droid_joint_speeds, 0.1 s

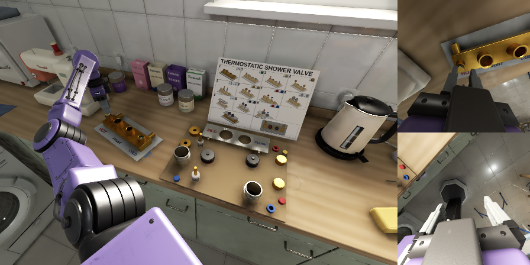R joints 152 65 58 127 -16 -119 97, 354 -235 268, 0 0 -100, 0 -100 0, 94. L joints 141 105 65 53 -69 -128 -24, 231 810 107, 0 0 -100, -30 -95 0, 29. Torso joints 766. Base. Head 47 46. Camera 105 59 603, 47 51 -72, 74 -68 0

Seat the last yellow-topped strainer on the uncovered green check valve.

[0.00, 0.02, 0.00, 0.01, 0.00, -0.01, 0.00, 0.00, -0.28, 0.36, 0.10, 1.19, 0.45, -0.31, 1.32, 0.69, 0.000, 0.000, 0.000, 0.00, 0.00, 0.00]
